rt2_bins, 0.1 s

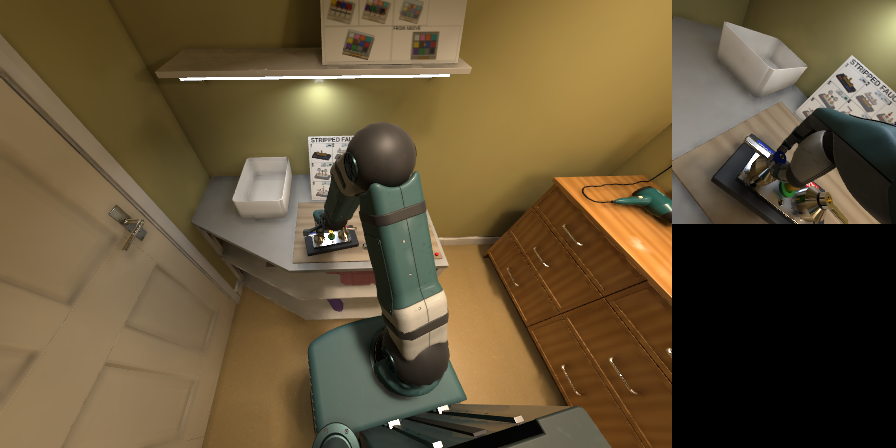R 544 113 109, 1 11 -99, 100 4 1, 6, tips 11 32 124, 16 61 125, 7 44 68. Base. Head -12 52. Camera 14 157 821, 61 -13 -78, -21 -98 0

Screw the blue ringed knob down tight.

0 128 128 128 131 129 125 255 128 128 128 128 128 128 128 128 127 128 128 128 128 128
